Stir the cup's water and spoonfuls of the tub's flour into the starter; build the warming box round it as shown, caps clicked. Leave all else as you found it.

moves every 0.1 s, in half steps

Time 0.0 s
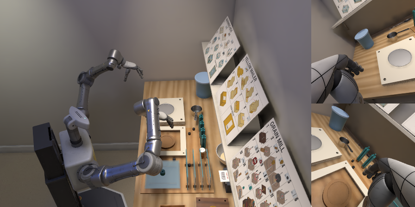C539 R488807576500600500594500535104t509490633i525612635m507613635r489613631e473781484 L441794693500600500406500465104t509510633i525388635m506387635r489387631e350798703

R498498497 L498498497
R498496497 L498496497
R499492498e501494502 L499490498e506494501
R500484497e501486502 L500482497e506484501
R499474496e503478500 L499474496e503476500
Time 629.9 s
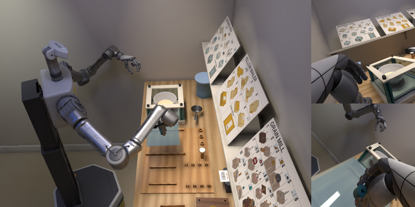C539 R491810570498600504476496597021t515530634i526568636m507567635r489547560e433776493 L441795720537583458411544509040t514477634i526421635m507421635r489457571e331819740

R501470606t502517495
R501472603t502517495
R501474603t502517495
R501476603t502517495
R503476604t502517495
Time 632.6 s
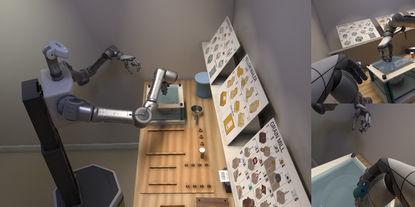C539 R495805664499600505475495597021t515530634i526568636m507567635r489547560e461777566 L441795721537583458411544509040t514477634i526421635m507421635r489457571e331819740

hold
hold
R499504496500502500500
R500510497500504503500
R500510497500504503500
R499508496
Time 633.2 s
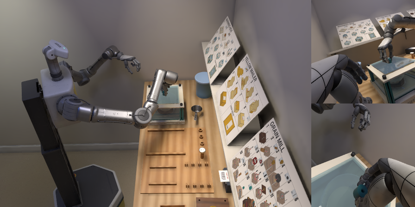C539 R496807664497600505477495597021t515530634i526568636m507567635r489547560e461778566 L441795721537583458411544509040t514477634i526421635m507421635r489457571e331819740

R498506497
R498506497
hold
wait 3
R498498497
hold
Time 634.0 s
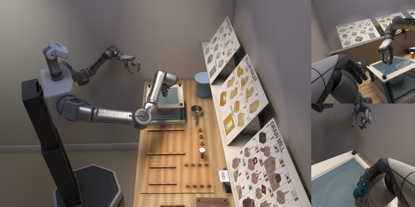C539 R496809664497600505477495597021t515530634i526568636m507567635r489547560e460780566 L441795721537583458411544509040t514477634i526421635m507421635r489457571e331819740

R498498497t502513497i498492498m499494498
Rt501504499i499497499m500498499
Rt500499500i500501500m500501500
hold
Ri500501500m500501500
Rt500499500i500501500m500501500
Rt500497500i500503500m500503500
Rt499493500i500508500m500509500r500499503
Rt499491500i500511500m500511500r500497506
Rm500510500r500497507
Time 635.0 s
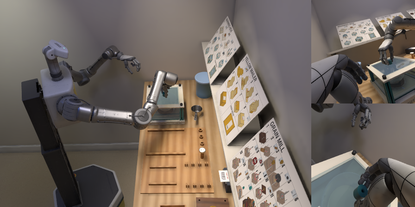C539 R496809664497600505477495597038t514522634i526577636m507577636r489546563e460780566 L441795721537583458411544509040t514477634i526421635m507421635r489457571e331819740

Rt500497500i499505500m500505500r500498507
Rr500499505
hold
Rr500500502
hold
hold
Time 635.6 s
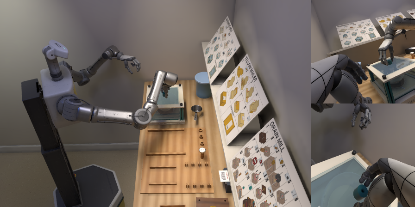C539 R496809664497600505477495597046t513519634i525582636m507582636r489543571e460780566 L441795721537583458411544509040t514477634i526421635m507421635r489457571e331819740

R499480498
R499460496500502500500t500498500i500501500m500502500
R501446489500510500500t499495500i500505500m500505500
R507442479500518500500t499496500
R518456455500526500500
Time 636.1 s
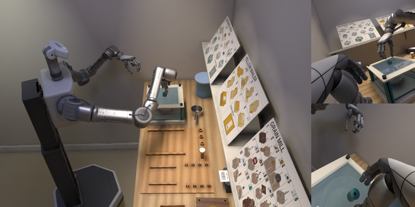C539 R497798661498600505486495599054t513515634i525586636m507586636r489543571e462775563 L441795721537583458411544509040t514477634i526421635m507421635r489457571e331819740

R530478428500534500500
R540496408500534500500
R545506402502530499500
R545512402500528500500
R543514403500526500500
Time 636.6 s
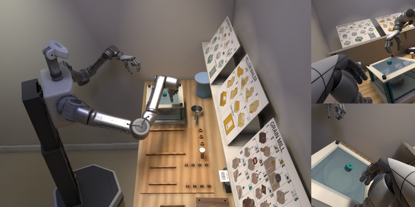C539 R509799636500600505516495599055t513515634i525587636m507587636r489543571e460777543 L441795720537583458411544509040t514477634i526421635m507421635r489457571e331819740

R543516403500526500500
R543516403500526500500
R544518400497526500500
R545518402499526498500
R543518403500526500500
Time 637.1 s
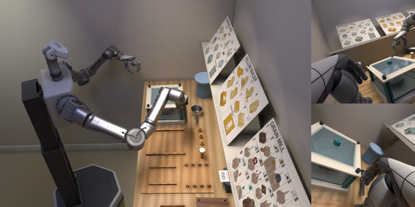C539 R522804609501600505540495591055t513515634i525587636m507587636r489543571e454779525 L441795720537583458411544509040t514477634i526421635m507421635r489457571e331819740

R543516403500526500500e482496454
R545516404499526498500e482494458
R543518403499528498500
R542516404499528498500
R543516406499526498500
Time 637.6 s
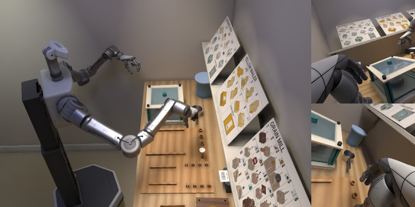C539 R533808585503600505560495580055t513515634i525587636m507587636r489543571e448779513 L441795720537583458411544509040t514477634i526421635m507421635r489457571e331819740

R545520404499526498500
R543522406500528500500
R540528408499528498500
R538536412499530498500
R532542430499528498500
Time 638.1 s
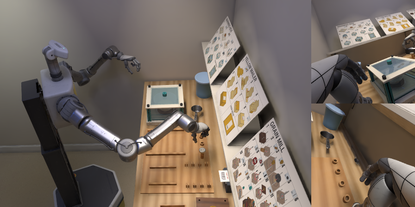C539 R546817557504600504581495559055t513515634i525587636m507587636r489543571e444780507 L441795720537583458411544509040t514477634i526421635m507421635r489457571e331819740

R522544450499526498500
R512538470499520498500
R505528484499512498500
R501512494
R497502500499502498500
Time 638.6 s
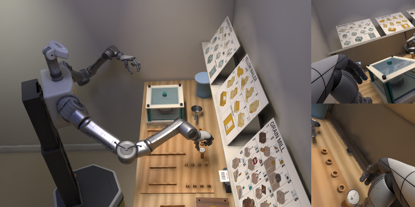C539 R549825551504600503587495548055t513515634i525587636m507587636r489543571e443784507 L441795720537583458411544509040t514477634i526421635m507421635r489457571e331819740

hold
hold
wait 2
R497496502
R496496505
hold
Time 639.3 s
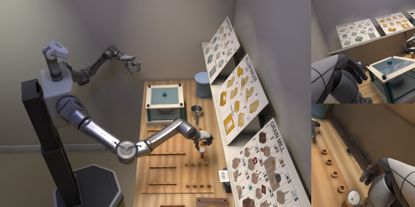C539 R549825552505600503587495548055t513515634i525587636m507587636r489543571e443784507 L441795720537583458411544509040t514477634i526421635m507421635r489457571e331819740

hold
hold
R497512500
R496526501
R496532501501500502500
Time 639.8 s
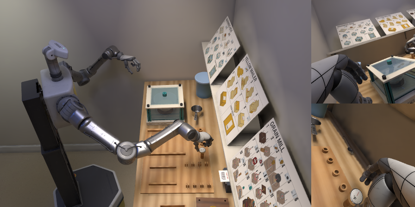C539 R549828552505600503587495548055t513515634i525587636m507587636r489543571e442785507 L441795720537583458411544509040t514477634i526421635m507421635r489457571e331819740

R497532500
R498526501
R498520501
R497510500
hold
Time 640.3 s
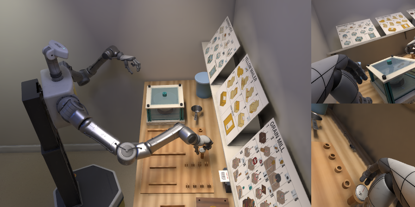C539 R549835552504600503587495548055t513515634i525587636m507587636r489543571e442788509 L441795720537583458411544509040t514477634i526421635m507421635r489457571e331819740

hold
Rt500503500i500498500m500498500
Rt501506500i500494500m500495500
Rm500495500
Rt501505500i500494500m500494500
Rt501504500i500493500m500494500
Ri500493500m500494500
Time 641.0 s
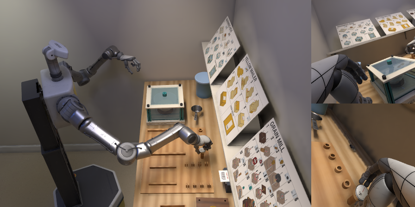C539 R549835552504600503587495548042t514521634i525580636m507580636r489543571e442788509 L441795720537583458411544509040t514477634i526421635m507421635r489457571e331819740

Rt501503500i500493499m500494499
Rt501504500i500493499m500494499
Rt500499500i500498500m500495500
Rt500505499i500498499m500499499
Rt501512498i499496499m500498499r500500497
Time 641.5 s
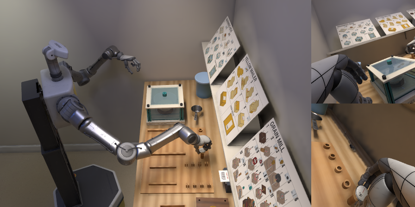C539 R549835552504600503587495548035t514522634i526572636m507573636r489543571e442788509 L441795720537583458411544509040t514477634i526421635m507421635r489457571e331819740

Rt502517497i499494499m499496498
Rt501515497i499493499m499494498r500500497
Rt501515497i499491498m500492498r500500497
Rt501514497m500492498r500500497
Rt501514497r500500497
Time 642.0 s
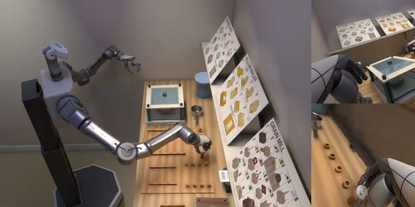C539 R549835552504600503587495548032t514525634i526572636m507574635r489543567e442788509 L441795720537583458411544509040t514477634i526421635m507421635r489457571e331819740

Rt501515497r500501497
R497496500t501515497r500501497
R497480500t501515497r500501497
R497460500t501515497r500501497
R497440500t501515497
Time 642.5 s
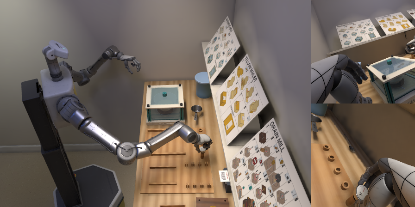C539 R549831552504600503588495548032t514524634i526572636m507574635r489545562e442787508 L441795720537583458411544509040t514477634i526421635m507421635r489457571e331819740

R495426504t501515497r500501499
R487416523t501515497r500502499e512462496
R476414544t501515497
R464426568t501515497
R457444584t501515497
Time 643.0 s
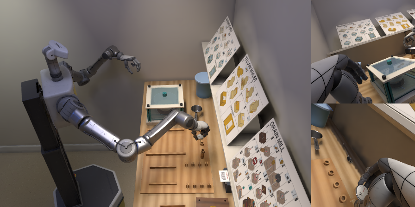C539 R544811561504600503588495548032t514524634i526572636m507574635r489547560e444779506 L441795720537583458411544509040t514477634i526421635m507421635r489457571e331819740

R454458594t501515497
R452466595t501515497
R451472596t500515497
R451474596t500515497
R449476598t500515497
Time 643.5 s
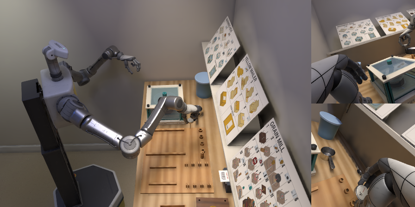C539 R533802584505600503588495548032t514524634i526572636m507574635r489547560e448780513 L441795720537583458411544509040t514477634i526421635m507421635r489457571e331819740

R449476598t500515497
R451476596t500515497
R454476597t500515497
R452476598t500515497
R449476598t500515497
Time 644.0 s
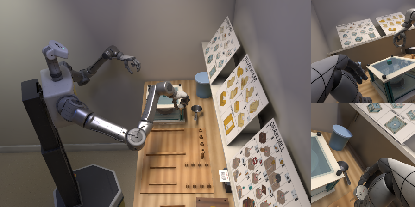C539 R519796614504600503588495548032t514524634i526572636m507574635r489547560e455781529 L441795720537583458411544509040t514477634i526421635m507421635r489457571e331819740

R450476595t500515497e524492573
R450476595t500515497
R451476596t500515497
R451478596t500515497
R451480596t500515497
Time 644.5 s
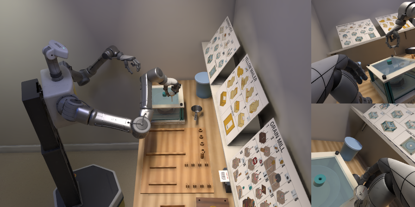C539 R506790641504600503588495548032t514524634i526572636m507574635r489547560e460779550 L441795721537583458411544509040t514477634i526421635m507421635r489457571e331819740

R453482592t500515497
R457484582t500515497
R463488567t500515497
R474496545t500515497
R484502525t500515497
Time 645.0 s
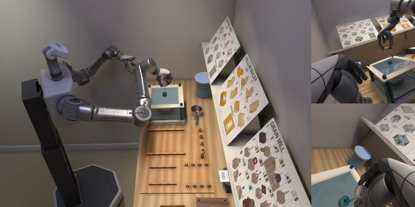C539 R496787663504600503588495548032t514524634i526572636m507574635r489547560e461777569 L441795721537583458411544509040t514477634i526421635m507421635r489457571e331819740

R492502509t500515497e500496510
Rt500515497
Rt500515497
Rt500515497
R499498498t500515497
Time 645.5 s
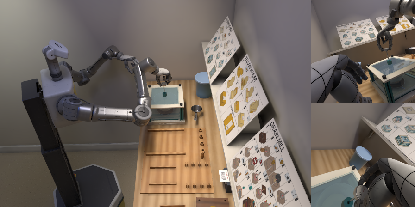C539 R495787664504600503588495548032t514524634i526572636m507574635r489547560e461777570 L441795721537583458411544509040t514477634i526421635m507421635r489457571e331819740

Rt500515497
R498504497t500515497
R499512496t500515497
R501514494t500515497
R500512497t500515497
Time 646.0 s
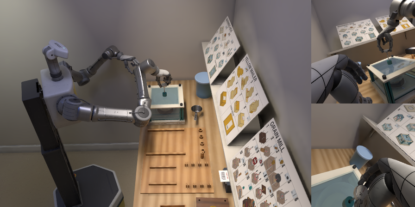C539 R495790664504600503587495548032t514524634i526572636m507574635r489547560e460778570 L441795721537583458411544509040t514477634i526421635m507421635r489457571e331819740

R499510498t500515497
R498510497t499515497
R498510497t499515497
R499510496t499515497
R499508496t499515497
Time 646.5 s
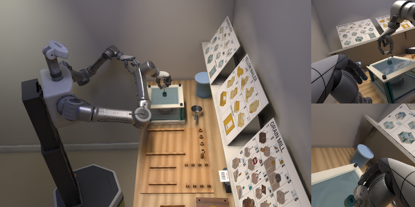C539 R496793664504600503587495548032t514524634i526572636m507574635r489547560e460780569 L441795721537583458411544509040t514477634i526421635m507421635r489457571e331819740

Rt499515496
Rt499515496
R499498498t499515496m500494498
Rt499515497
R498506497t499515497
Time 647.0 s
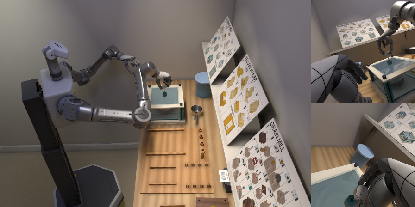C539 R496794664504600503587495548032t514524634i526572636m507574635r489547560e460781569 L441795721537583458411544509040t514477634i526421635m507421635r489457571e331819740

R498524497t499515497
R498536497t499515497
R499538496t499515497
R500532497500500500500t499515497
R499524498t499515497
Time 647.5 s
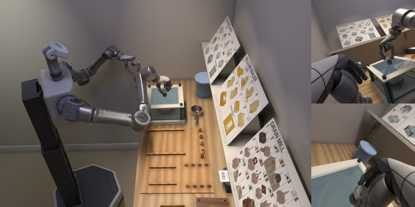C539 R496803664504600503588495548032t514524634i526572636m507574635r489547560e458786568 L441795721537583458411544509040t514477634i526421635m507421635r489457571e331819740

R498514497t499515497
Rt499515497
Rt499508499i499496499m500497499
Rt500499500i500500501m500499500
Ri500501500m500501500
hold
Rt500499500i500501499m500501500
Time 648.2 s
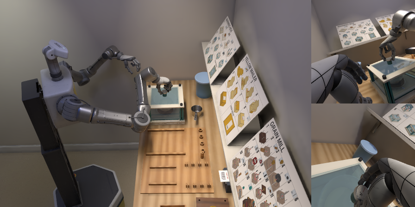C539 R496805664504600503588495548036t514522634i526574636m507575635r489547560e457787568 L441795721537583458411544509040t514477634i526421635m507421635r489457571e331819740

Ri500501500m500501500
Rt499496500i500506500m500506500r500500501
Rt499493500i500511500m500509500r500498505
Rt499492500i500512500m500510500
Rt499495500r500499506
Rt500499500r500499506
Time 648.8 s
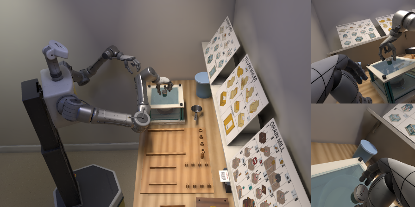C539 R496805664504600503588495548056t513514634i526587636m507586636r489545566e457787568 L441795721537583458411544509040t514477634i526421635m507421635r489457571e331819740

Rr500499505
Rr500498504
Rr500499502
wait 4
R499498496
hold
R499498496
hold
hold
